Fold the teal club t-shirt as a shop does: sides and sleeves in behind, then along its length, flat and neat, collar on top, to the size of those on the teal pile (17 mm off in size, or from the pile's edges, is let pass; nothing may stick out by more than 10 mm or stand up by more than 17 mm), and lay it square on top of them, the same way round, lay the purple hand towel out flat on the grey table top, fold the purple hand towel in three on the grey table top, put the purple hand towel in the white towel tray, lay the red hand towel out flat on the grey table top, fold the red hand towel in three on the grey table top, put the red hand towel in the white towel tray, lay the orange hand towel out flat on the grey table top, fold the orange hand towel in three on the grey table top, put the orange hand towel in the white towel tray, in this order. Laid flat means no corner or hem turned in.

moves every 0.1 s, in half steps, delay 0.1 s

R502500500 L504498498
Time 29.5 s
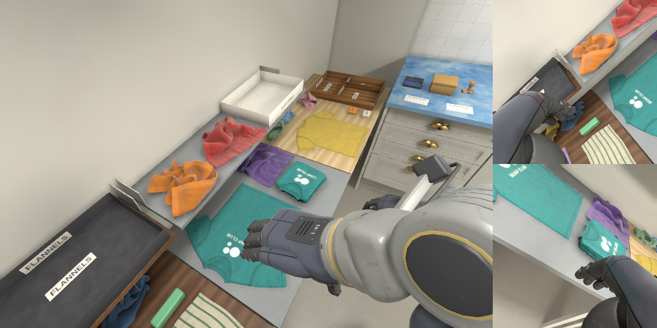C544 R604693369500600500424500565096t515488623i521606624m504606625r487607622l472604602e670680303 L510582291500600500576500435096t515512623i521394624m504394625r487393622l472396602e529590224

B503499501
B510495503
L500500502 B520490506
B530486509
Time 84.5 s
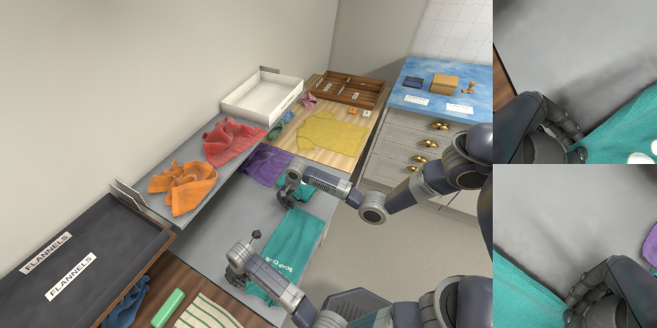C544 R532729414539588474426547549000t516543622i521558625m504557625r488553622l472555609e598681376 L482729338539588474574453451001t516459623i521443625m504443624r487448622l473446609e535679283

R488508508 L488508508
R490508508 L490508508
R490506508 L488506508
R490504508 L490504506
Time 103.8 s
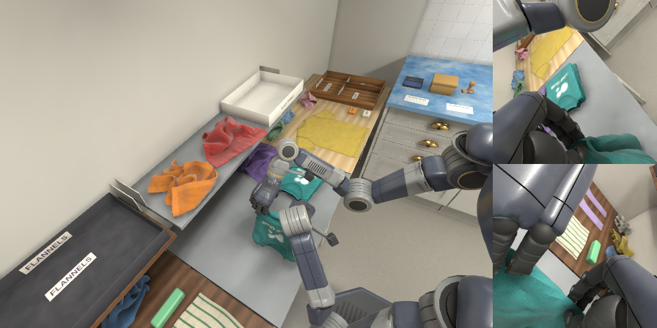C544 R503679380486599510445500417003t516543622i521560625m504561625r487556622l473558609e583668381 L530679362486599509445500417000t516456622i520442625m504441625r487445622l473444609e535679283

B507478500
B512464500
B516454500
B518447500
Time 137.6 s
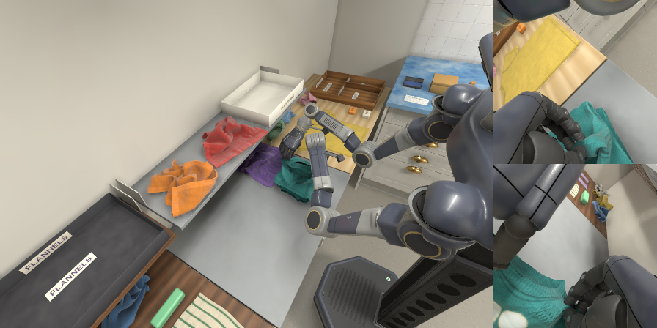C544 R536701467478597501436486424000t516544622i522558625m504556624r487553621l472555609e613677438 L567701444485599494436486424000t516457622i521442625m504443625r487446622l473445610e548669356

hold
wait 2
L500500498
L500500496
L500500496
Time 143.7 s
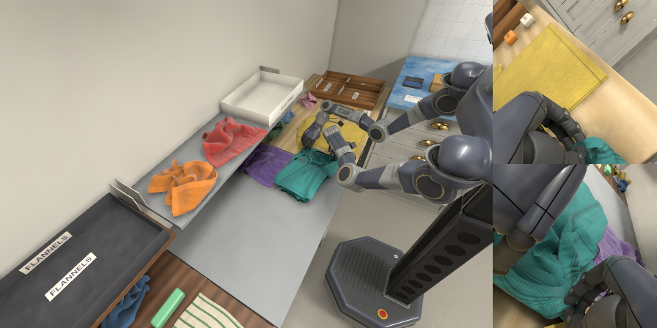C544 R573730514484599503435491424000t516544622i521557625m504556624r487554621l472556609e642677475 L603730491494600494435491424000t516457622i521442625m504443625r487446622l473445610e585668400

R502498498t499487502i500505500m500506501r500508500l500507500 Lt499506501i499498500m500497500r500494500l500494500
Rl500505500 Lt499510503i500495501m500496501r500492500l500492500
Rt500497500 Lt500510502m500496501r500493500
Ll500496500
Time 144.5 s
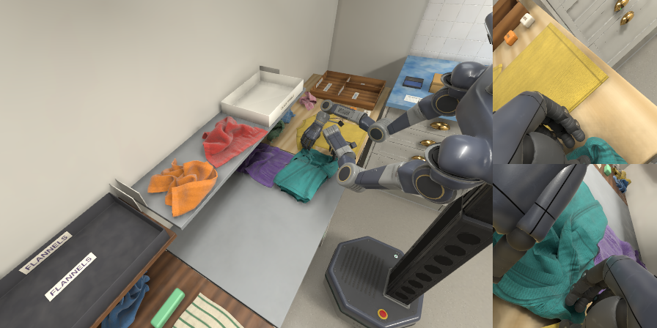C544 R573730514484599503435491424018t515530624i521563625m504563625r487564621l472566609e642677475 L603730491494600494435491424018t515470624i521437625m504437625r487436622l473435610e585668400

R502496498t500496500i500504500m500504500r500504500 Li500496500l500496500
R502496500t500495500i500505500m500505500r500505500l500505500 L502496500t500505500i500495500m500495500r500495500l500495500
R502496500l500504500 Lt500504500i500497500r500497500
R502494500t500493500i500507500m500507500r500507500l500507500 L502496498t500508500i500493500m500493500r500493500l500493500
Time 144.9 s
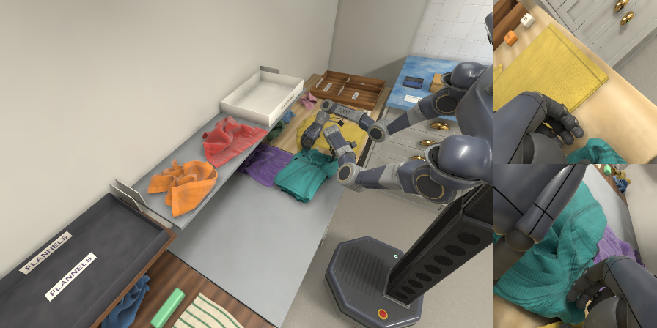C544 R574729514484599503435491424029t515525624i521569625m504569625r487570621l472572609e642676476 L604729492494600494435491424029t515475624i521431626m504431625r487431622l472429610e585668400

R504494500 L502496498
R504490500 L504492500t500504500
R504484500 L506484502
R506474502 L508474504
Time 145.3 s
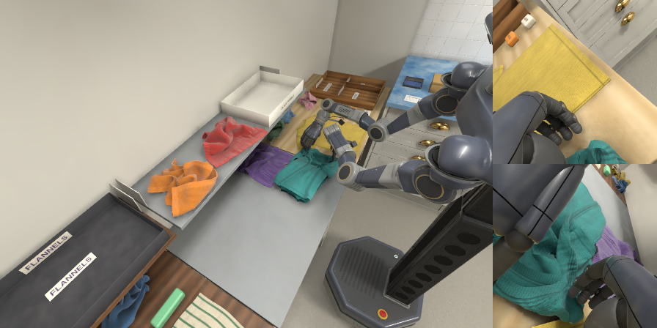C544 R574727515483599503435491424040t515520624i521574625m504574626r487575621l472576609e643676476 L604728492494600494436491424040t515481624i521426626m504426625r487426622l472424610e585667401

R506466504 L508466506
R508462506 L508460508
R508460506 L508458506
R508462506 L508460502
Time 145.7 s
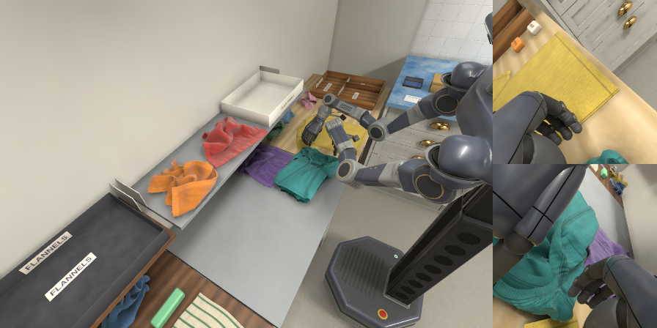C544 R576720517483599503435491424040t515520624i521574625m504574626r487575621l472576609e643676477 L606720494494600494435492424040t515481624i521426626m504426625r487426622l472424610e584665402

R508464504498502500500 L504462500500498500500
R508468504498512498500 L502466498500486500500
R508470504498522498500 L500470494502476500500e486504488
R512472500498528498500 L498474490502472500500
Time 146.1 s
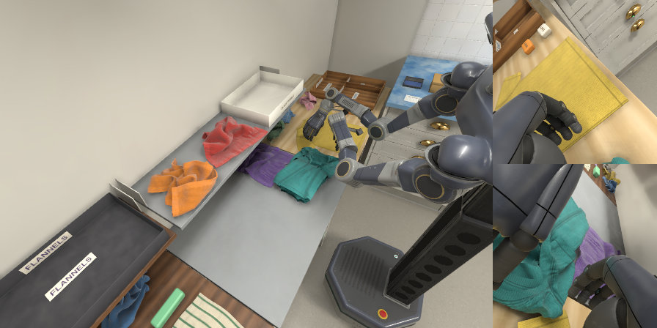C544 R577713518484599503429491430040t515520624i521574625m504574626r487575621l472576609e644677476 L606713494495600494443492418040t515481624i521426626m504426625r487426622l472424610e582665401

R514472500498530498500 L498472488502470500500
R516474500496528498500 L496472484502468500500
R518474498496528498500i500499500m500499500r500499500 L494472484502468500500t500499500i500501500
R520474498498528496500 L492474482502470500500
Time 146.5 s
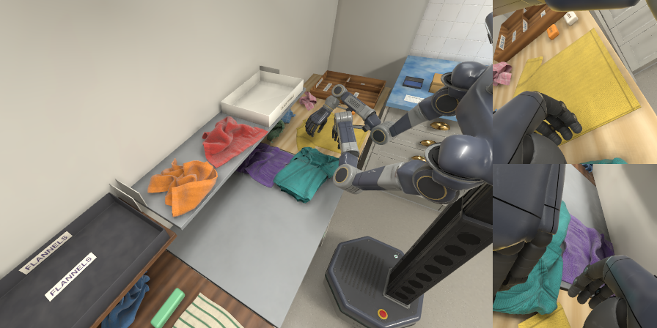C544 R581707519487599504415491448040t515520624i521574625m504574626r487575621l472576609e646680472 L605707492496600494464493407040t515481624i521426626m504426625r487425622l472424610e581668397

R522474496498528496500t500501500 L492474478502470500500
R524474494498528498500 L490474474502470500500
R526474494498530498500l500499500 L490474472502470500500m500501500r500501500l500501500
R528474494498530498500 L488476470502470500500
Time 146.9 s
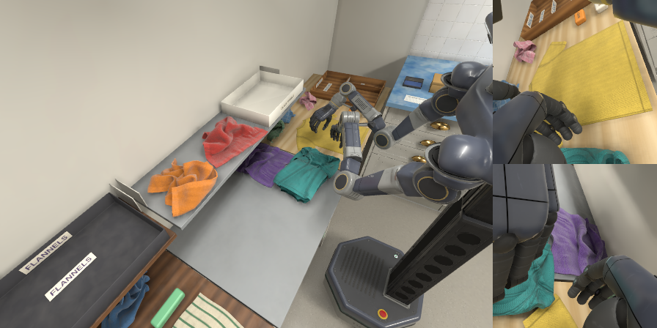C544 R587701519490599505405492471038t515520624i521573625m504573625r487574621l472576609e649683468 L603700486498600496489495401038t515480624i521427626m504426625r487426622l472424610e580672392

R530474492496528498500 L486476468502470500500
R532474490496528496500 L484476464500470500500
R534476490498528496500r500499500 L482476462500470500500t500499500i500501500
R536478490498528498500 L482476460502470500500
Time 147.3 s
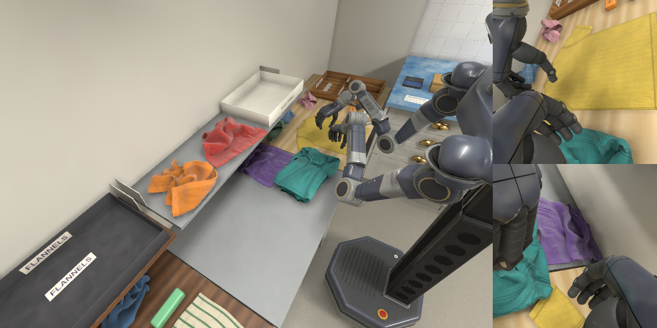C544 R594696517493600504400493493038t515520624i521573625m504573625r487574621l472576609e652686463 L599695479499600496513497401037t515479624i521427626m504427625r487426622l472424610e581675387

R536476490498528498500 L480476458502470500500
R540476488498528498500 L478478456500470502500e496510482
R540476486496528498500 L478478452500470502500m500501500
R542478488496528496500t500505500i500498500m500498500 L476478450502470500500
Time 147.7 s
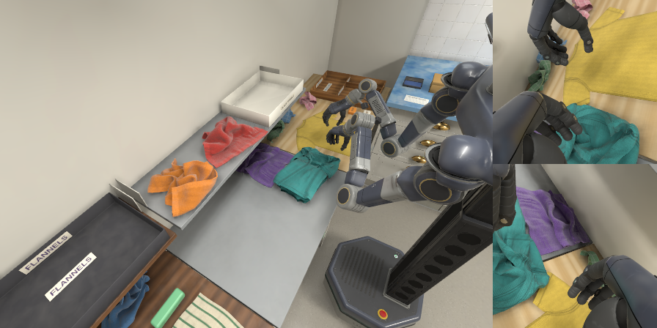C544 R602691515495600503401494512038t515520624i521573625m504573625r487573621l472576609e655688459 L595691470499600497533498406037t515479624i521428626m504427625r487426622l472424610e581678382

R544478486498528496500t500499500i500501500m500499500 L476480448502472500500
R546478484498528498500t500504500i500498500m500498500 L474480446500472500500
R546480484496528498500t500499500i500499500m499500500r500499500l500499500 L472480442500470500500i500501500r500501500l500501500
R548480484496528496500i500499500m499500500 L470482440502470500500
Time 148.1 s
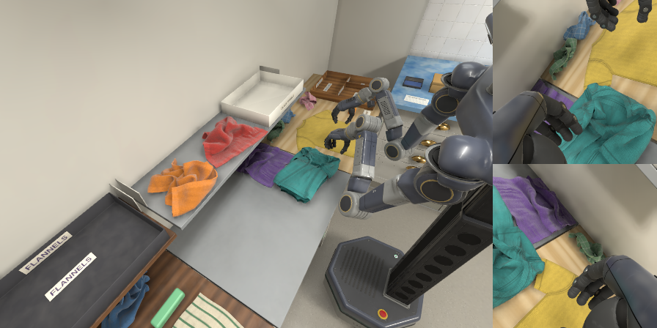C544 R612687512497600502406497534034t515523624i521572625m504572625r487573621l472575609e658690455 L589687459500600499553499415036t515479624i521428626m504428625r487427622l472425610e583681377

R550482484498528496500m500501500 L470482440502470500500
R550482484498528498500 L468482436500470500500
R548482484496526498500 L470484438500472500500
R532488490498516498500 L482490462500482502500
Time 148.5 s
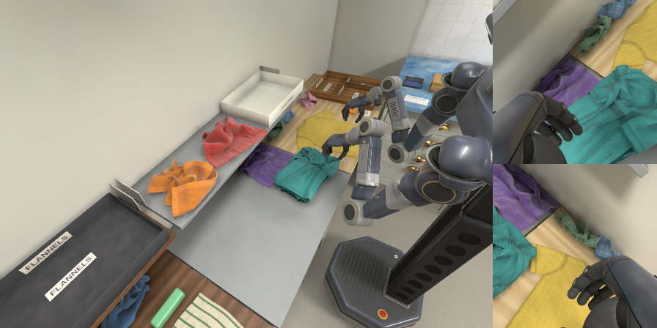C544 R623683509499600500415499553035t515522624i521572625m504573625r487572621l472575609e661691452 L582683446501600501571500430036t515479624i521429625m504428625r487427622l472425610e586685371

R510496496500506498500
hold
hold
L502500498
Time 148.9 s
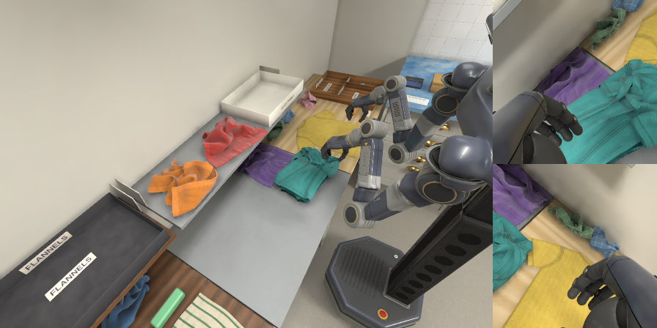C544 R624683509500600500417500555035t515522624i521572625m504573625r487572621l472575609e661691452 L581683444500600500573500432036t515479624i521429625m504428625r487427622l472425610e586685371

hold
R502498496
R500498496
R500498496
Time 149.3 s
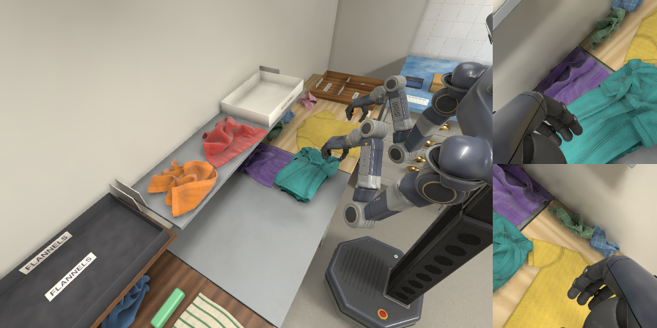C544 R624683509500600500417500555035t515522624i521572625m504573625r487572621l472575609e661691452 L582683444500600500573500431036t515479624i521429625m504428625r487427622l472425610e586685371

hold
hold
R484506494500486500500t500503500i500499500m500499500l500499500 L482504494500514500500t500499500
R468516490500474500500t501507499i500497500m500498499r500499500 L464510492500526500500
R462518490500470500500t500502500i500499500m500499500 L458512490502530500500
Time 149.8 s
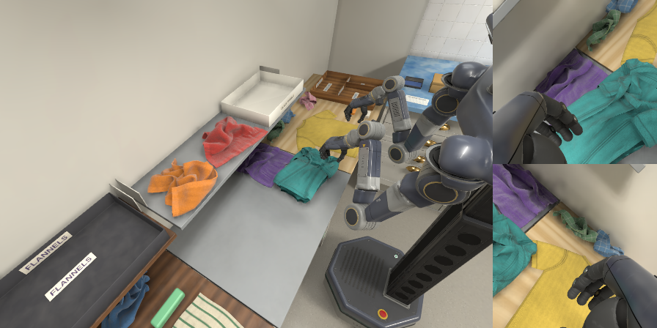C544 R621684508500600500412500547032t515524624i521571625m504572625r487572621l472574609e661691452 L578684444500600500566500425035t515478624i521429625m504428625r487427622l472425610e586686367

R462518490500470500500t500506499i500497500m500497500r500499500l501499500 L460514490502530500500i500501500r500501500l500501500e498506464
R464518490500470502500t499497500i500500501m500499500 L464514492500530500500i500501500m500501500e496502470
R466518490500470502500t500498500i500501500r500499500l500498500 L466516492500530500500i500500499
R468518492500470500500t500497501i500501500 L466516492500530500500i500499500
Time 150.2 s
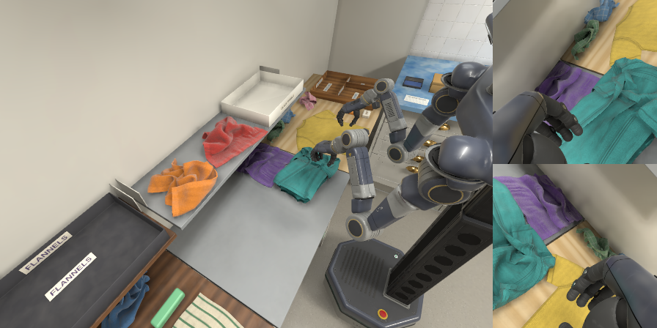C544 R612689506500600500403500525029t515525624i521570626m504570625r487571621l473573609e660690453 L569687442500600500546500411034t515478624i521429625m504428625r487428622l472426610e586687360

R468520492500470500500i500499499r500498500 L466516494500530500500i500501500
R470520492500470500500t500504500i500496500m500499500 L466516494500530500500t500495499i500503500m500501500
R472520492500472502500t500501500i500499500m500498500l500499500 L468516492500530500500t499500500i500499500m500501500
R472520492502472502500t500504499i500499500m500499500 L470516492502530500500t500500501i500499500
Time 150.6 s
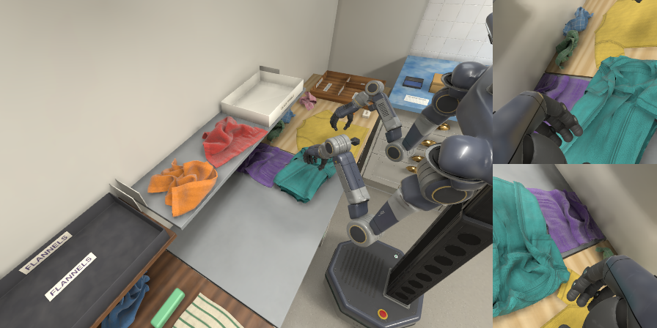C544 R605694505500600499400500502027t515526624i521568625m504569625r487569621l472572609e658689455 L561691441500600500525500403031t515476624i521431625m504429625r487428622l472426610e585687357

R474520490502470500500t500499500m500501500r500499500l500499500 L472516494502530502500t500501500i500499500r500501500l500501500
R474520490500470500500t500499500m500499500 L474518494500530502500
R476522492500470500500i500501500m500501500l501499500 L474518494500530500500
R478522494500470500500t500504500i500498500m500499500 L474518496500530500500
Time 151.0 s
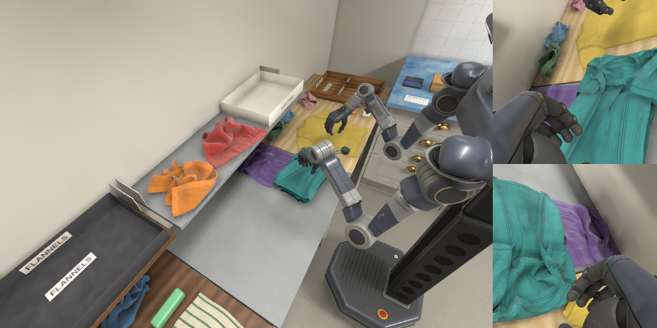C544 R599699503500600500402500479027t515526624i521568625m504569625r487568621l472571609e656688458 L555695440500600500502500400032t515477624i521429625m504430625r487429622l472427610e582685356

R478522494500470502500t500501500i500499500m500498500r500499500l500498500 L478520496500530500500
R480522494500470502500t500504499i500498500m500499500l500499500 L478520494500530500500t500496500i500502500m500501500
R482522492500470500500t500499500m500498500r500499500l500499500 L480520494500530500500t500501500i500499500m499500500
R484522492500472500500t500503500i500499500m499500500 L482520496500530500500t500497500i500502500m500501500
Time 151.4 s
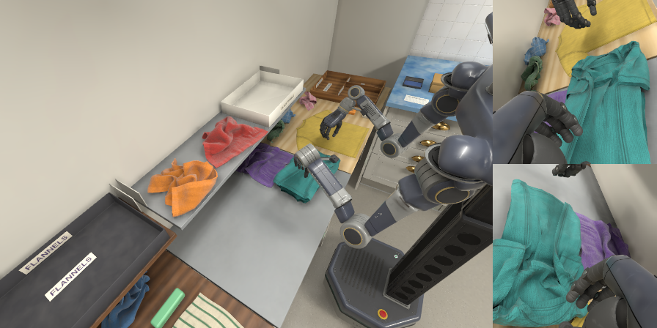C544 R594704502500600500411500455023t515529624i521566625m504567625r487567621l472569609e654687461 L549701439500600500476500403031t515476624i521430625m504430625r487429622l472427610e577683356

R484522492500470500500t500499501m500498500r500499500l500499500 L484520498500530500500t500501500i500500501l500501500
R486522492500470500500t500503500i500498500m500499500 L486520498500530500500i500501500
R488522494500470500500t500499500i500499500m500498500r500498500l500498500 L486520498500530502500
R490524494500470500500t500503499i500499500m500499500l500499500 L488520498500530502500
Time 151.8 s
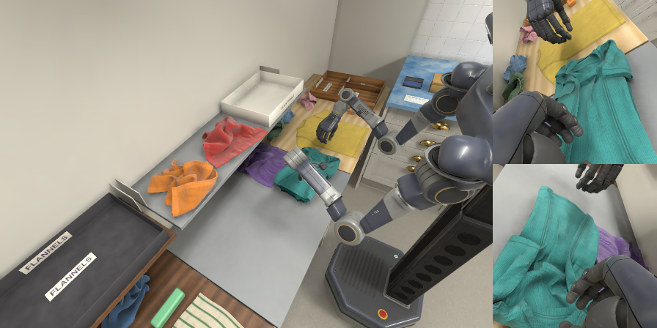C544 R591709501500600500422500438020t515530624i521565625m504566625r487566621l472568609e651685464 L546705439500600500457500410030t515476624i521431625m504431625r487429622l472428610e572680358

R492524494500470502500t500499500i500501500m500501500l500499500 L490520498500530500500r500501500
R492524494500472502500t500503500i500499500m501500500 L490522498500530500500
R494524494500474500500t500498500i500501500 L492522498500528500500
R496524492500482500500t500503500i500498500m500498500 L494524498500518500500
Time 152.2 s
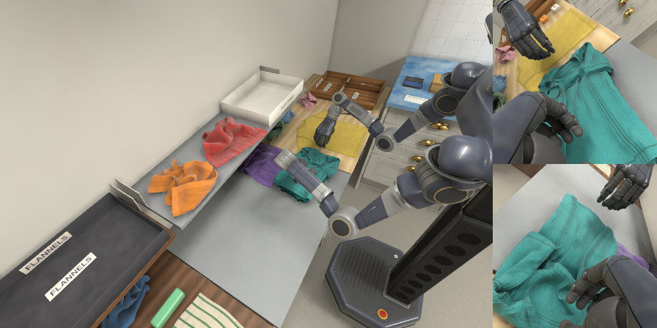C544 R589715500500600500437500422019t515531624i521564625m504566625r487565621l472567609e649683467 L544710439500600500437500422030t515476624i521431625m504431625r487430622l472428610e567676360

R496524492t500498500i500500501 L494524498
R496528492 L494526498
R496530494 L496528500
R498528494i500500499 L496530500
